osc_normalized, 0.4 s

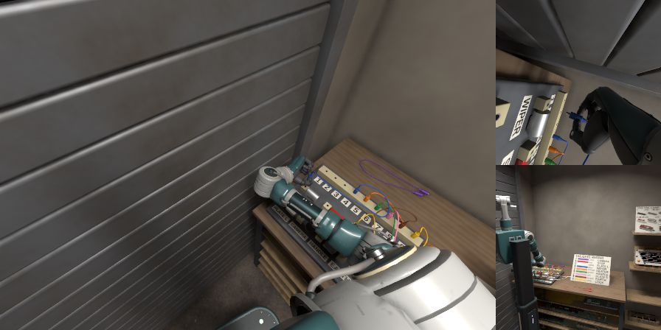R 416 -430 967, -45 -77 -46, 86 -51 0, 1, tips 19 35 106, 19 56 108, 6 46 62, -10 43 56, -22 42 51. Base. Head -25 52. Camera 120 -37 1594, 56 -26 -79, -42 -91 0

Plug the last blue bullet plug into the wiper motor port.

[0.001, -0.002, -0.010, 0.000, 0.000, 0.000, 1.00, -0.003, -0.016, 0.010, -0.003, 0.016, 0.010, 0.000, 0.000, 0.000, 0.000, 0.000, 0.000, 0.000, 0.000, 0.000, 0.000, 0.000, 0.000, 0.000, 0.000]
